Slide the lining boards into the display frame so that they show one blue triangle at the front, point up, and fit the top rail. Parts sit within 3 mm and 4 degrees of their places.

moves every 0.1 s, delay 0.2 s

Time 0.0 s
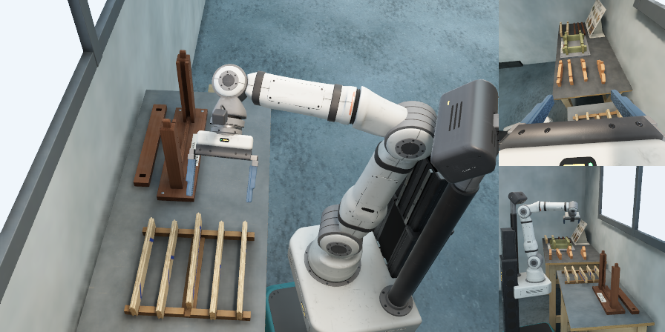C550 R486693391491562422400497509110e581667415

hold
B499500498
B498500492
B496500482
B493500470
R500500501 B490500459
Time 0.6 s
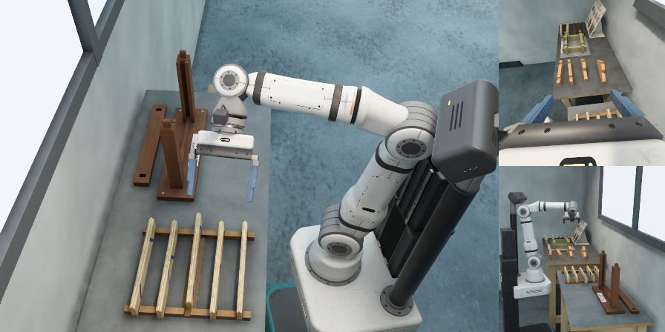C550 R486693392490562422401497510110e582667416

B488500449
B487501438
B485501428
B483502418
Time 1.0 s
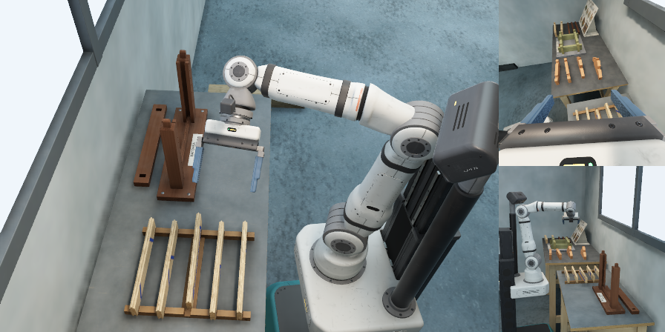C550 R488693400484562423402497518110e584667416

B481502410
R500500501 B480502402
B479503396
R500500500500501500500 B478504389
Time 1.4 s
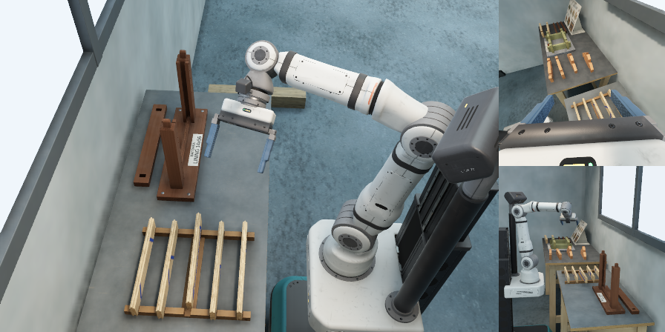C550 R493693416471562427406497534110e590667415

B477504388
B477504387
B477506385
B477507385
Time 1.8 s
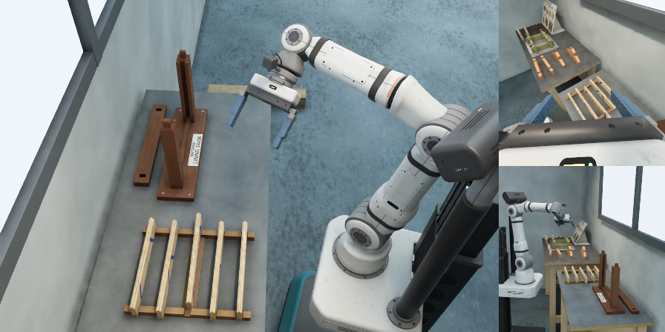C550 R506693441452562437419497559110e600667413

B477507389
B476509397
R501499496 B478509405
B481507412
